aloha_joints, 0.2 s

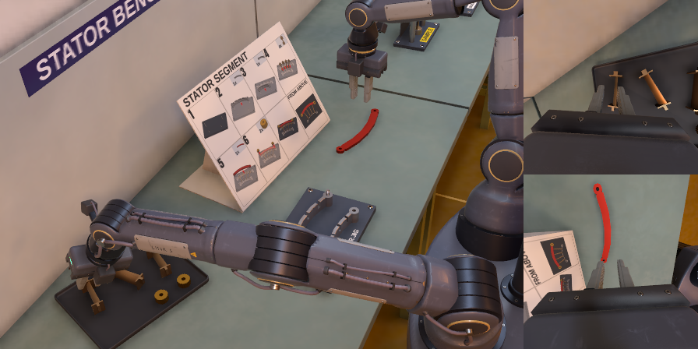R joints 4 13 -1 91 -20 75 -85, 442 -318 151, 0 0 -100, -100 8 0, 24. L joints 20 57 22 39 -37 55 -43, 746 389 66, 49 2 -87, -52 -80 -31, 24. Torso joints 480. Base. Camera -8 985 1039, 38 -67 -64, -89 -45 -6
[0.356, 0.986, 0.386, 0.686, -0.641, 0.953, -0.743, 0.21, 0.071, 0.235, -0.019, 1.590, -0.357, 1.301, -1.489, 0.22, 0.480, 0.000, 0.000, 0.000]

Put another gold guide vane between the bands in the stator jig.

[0.363, 1.002, 0.379, 0.701, -0.643, 0.922, -0.736, 0.21, 0.071, 0.236, -0.019, 1.589, -0.357, 1.301, -1.489, 0.22, 0.480, 0.000, 0.000, 0.000]
